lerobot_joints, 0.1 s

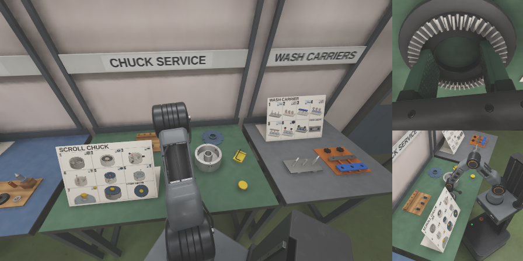R joints 46 42 114 0 25 -8, 342 -292 23, 0 0 -100, 62 78 0, 51. Torso joints 579. Base. Head -59 41. Camera -17 94 765, 39 -65 -65, -86 -51 0
{"j1.pos": 46.0, "j2.pos": 41.7, "j3.pos": 114.0, "j4.pos": -0.1, "j5.pos": 24.6, "j6.pos": -7.6, "grip.pos": 54, "t1.pos": 578.6, "forward.pos": 0.0, "left.pos": 0.0, "turn_left.pos": 0.0, "pan.pos": -59.3, "tilt.pos": 40.8}

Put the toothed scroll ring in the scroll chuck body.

{"j1.pos": 46.0, "j2.pos": 42.0, "j3.pos": 113.7, "j4.pos": -0.2, "j5.pos": 24.7, "j6.pos": -7.4, "grip.pos": 63, "t1.pos": 578.2, "forward.pos": 0.2, "left.pos": 0.0, "turn_left.pos": 0.0, "pan.pos": -59.3, "tilt.pos": 40.8}
